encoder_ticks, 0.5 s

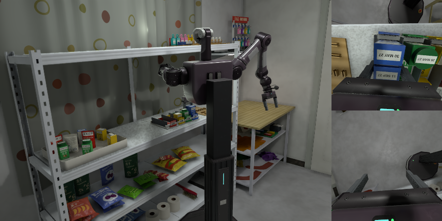R joints 9 137 -75 119 -38 14 78, 72 -592 126, -29 -9 -95, -20 98 -4, 110. L joints 94 -6 -111 66 -72 12 3, 500 -74 83, 0 0 -100, -33 94 0, 66. Torso joints 933. Base. Camera -1394 811 633, 91 -33 -26, -35 -94 -5
2155,3610,1192,3407,1618,2212,2935,110,3119,1979,788,2801,1231,2184,2078,66,933,0,0,2048

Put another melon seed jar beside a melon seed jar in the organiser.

2156,3611,1191,3407,1619,2211,2935,110,3154,2164,884,3018,1293,2123,2124,66,933,0,0,2048
